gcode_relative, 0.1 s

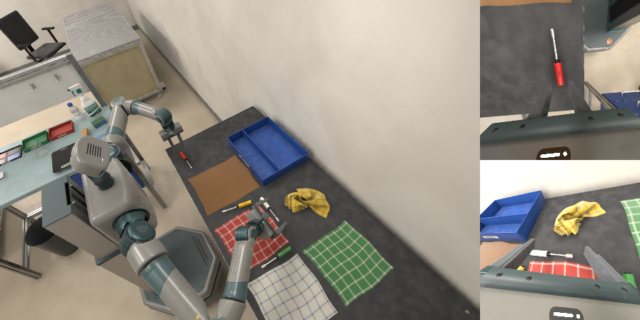R 615 -336 80, 73 33 -61, 10 -92 -38, 128. L 390 363 69, 0 0 -100, -100 -5 0, 42. Base. Camera 322 -797 1150, 23 60 -77, 85 -50 -13

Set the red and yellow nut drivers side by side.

T1 G91 G1 X5.2 Y13.1 Z-1.9 A1.2 B3.2 C-0.8 S128.0
